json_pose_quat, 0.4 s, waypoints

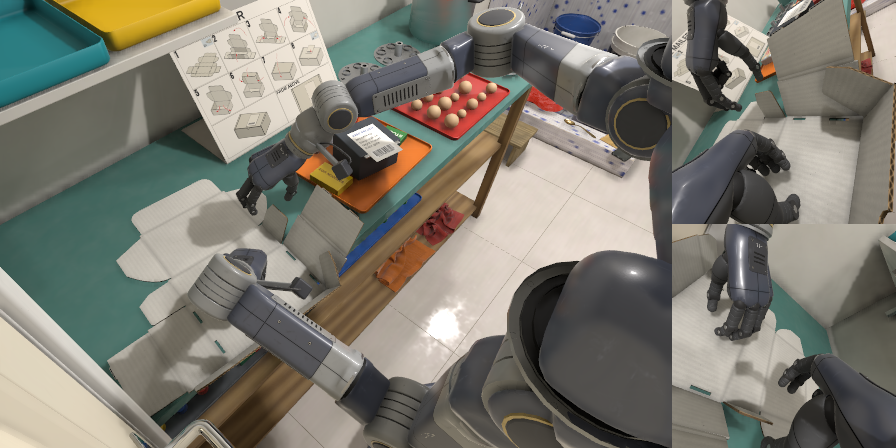R 600 -6 912, 21 -4 -98, 46 89 6, 60, tips 15 10 125, 24 85 125, 6 85 125, -10 40 66, -22 39 60. L 514 145 851, 6 2 -100, -56 83 -2, 34, tips 16 -29 123, 21 -74 125, 4 -80 125, -12 -84 122, -27 -85 109. Base. Camera 162 411 1544, 36 -54 -76, -82 -58 2
{"right": {"position": [0.600, -0.006, 0.912], "rotation": [0.106, 0.237, 0.966, 0.003], "gripper": 0.060, "thumb": [0.015, 0.010, 0.125], "index": [0.024, 0.085, 0.125], "middle": [0.006, 0.085, 0.125], "ring": [-0.010, 0.040, 0.066], "little": [-0.022, 0.039, 0.060]}, "left": {"position": [0.514, 0.145, 0.851], "rotation": [0.033, -0.293, 0.956, 0.001], "gripper": 0.034, "thumb": [0.016, -0.029, 0.123], "index": [0.021, -0.074, 0.125], "middle": [0.004, -0.080, 0.125], "ring": [-0.012, -0.084, 0.122], "little": [-0.027, -0.085, 0.109]}, "base": [0.000, 0.000, 0.000]}

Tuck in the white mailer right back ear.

{"right": {"position": [0.600, -0.005, 0.910], "rotation": [0.107, 0.237, 0.966, 0.004], "gripper": 0.051, "thumb": [0.015, 0.013, 0.125], "index": [0.024, 0.081, 0.125], "middle": [0.006, 0.081, 0.125], "ring": [-0.011, 0.040, 0.066], "little": [-0.021, 0.039, 0.060]}, "left": {"position": [0.506, 0.141, 0.831], "rotation": [0.048, -0.298, 0.953, 0.007], "gripper": 0.057, "thumb": [0.015, -0.011, 0.124], "index": [0.021, -0.083, 0.126], "middle": [0.004, -0.082, 0.125]}}
